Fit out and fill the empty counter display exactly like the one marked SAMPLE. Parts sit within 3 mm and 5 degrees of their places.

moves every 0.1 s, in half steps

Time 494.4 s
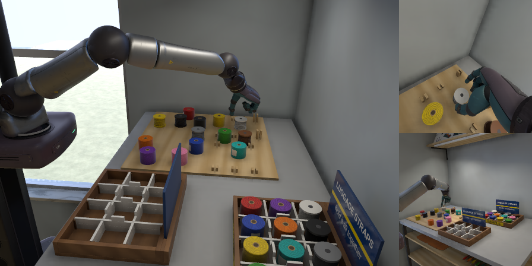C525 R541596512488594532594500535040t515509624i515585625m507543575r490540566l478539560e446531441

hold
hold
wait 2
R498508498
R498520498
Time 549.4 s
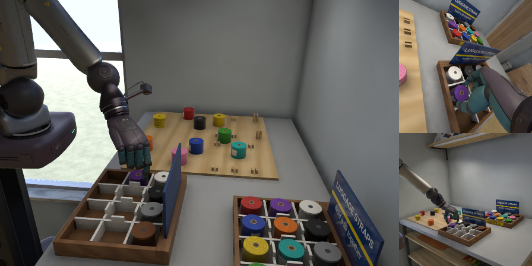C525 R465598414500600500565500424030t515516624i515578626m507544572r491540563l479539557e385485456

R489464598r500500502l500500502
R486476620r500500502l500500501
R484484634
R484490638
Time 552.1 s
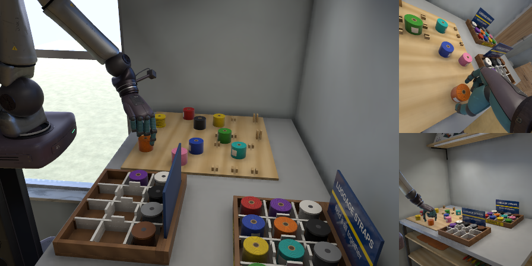C525 R461602466500600500565500424039t515509624i515584626m507544574r491540566l478539559e386485461

hold
hold
Rt500507500i500497500
hold
Ri500497500
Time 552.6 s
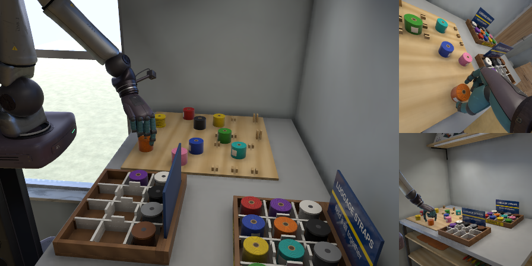C525 R460603466500600500565500424032t515516624i515582626m507544574r491540566l478539559e386485461

Rt500504500i500496500
Rt500503500
Rt500503500i500495500
Rt500503500i500494500
Rt500504500i500494500
Rt500501499i500497499
Rt501506499i501493499m500500498r499500498l501500499
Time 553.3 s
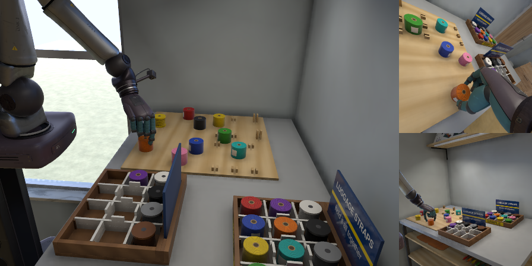C525 R461603466500600500565500424026t515518625i515576626m507544574r491540566l478539559e386485461

R498496500t501508499i501492499m500500497r500500497l501500497
R498482500m500500497r500500497
R500462496m500500497r500500497l501500497
R502442480m500500497r500500497
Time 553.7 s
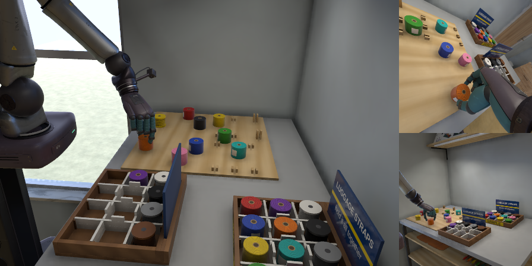C525 R461601466500600500565500424025t515519624i515575626m507544570r490540563l479539556e384485462

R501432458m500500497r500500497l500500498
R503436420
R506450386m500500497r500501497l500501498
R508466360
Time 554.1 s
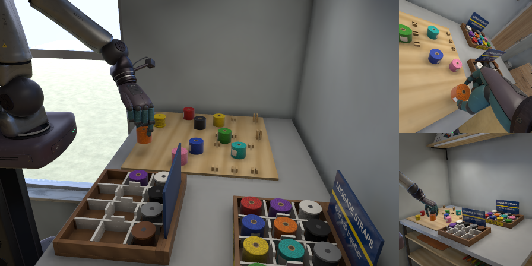C525 R461591456500600500565500424025t515519624i515575626m507544567r490540560l479539554e373484464

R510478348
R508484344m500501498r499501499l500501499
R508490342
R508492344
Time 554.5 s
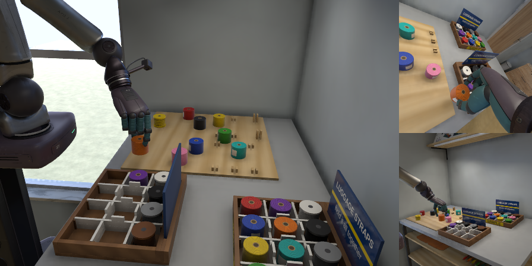C525 R462588433500600501565501424026t515519624i515575626m507545564r490542558l479541552e372484464

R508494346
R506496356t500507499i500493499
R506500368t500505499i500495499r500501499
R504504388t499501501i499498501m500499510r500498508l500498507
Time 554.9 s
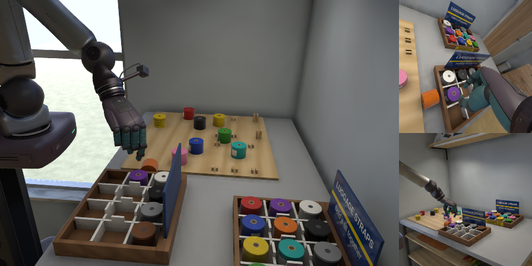C525 R463588410500600501565501424012t516528623i516565625m507545564r490542558l478541552e378484460

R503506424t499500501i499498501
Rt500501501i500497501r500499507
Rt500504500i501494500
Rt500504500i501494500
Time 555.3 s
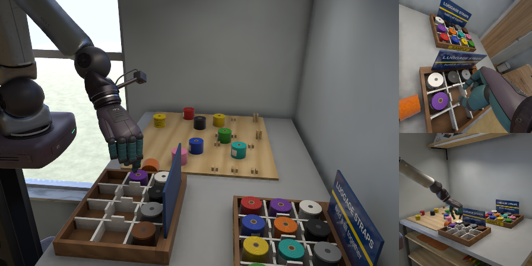C525 R464589401500600501565501424008t515529624i516562626m507544574r490540566l478539559e382485456

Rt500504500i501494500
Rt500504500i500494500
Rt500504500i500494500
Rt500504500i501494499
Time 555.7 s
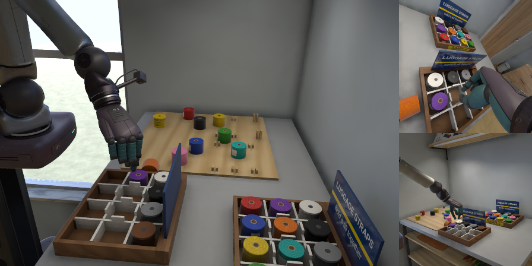C525 R464589401500600500565500424000t515534624i516555626m507544574r490540566l478539559e382485456

Rt500502500i501497499
R500502510498496502500t500489500i499516499
R502504524494490506500t500476500i498531500
R507506538488482512500t500473500i499527500
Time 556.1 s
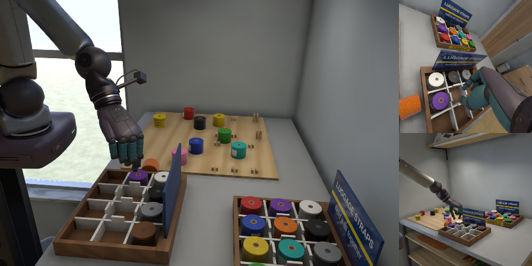C525 R464589402499600499566500425015t515526625i516567626m507544574r490540566l478539559e382485456

R509508546482474516500i500520500
R509508548478468520500i500509500
R509510548474464520500
R509510546472462520500
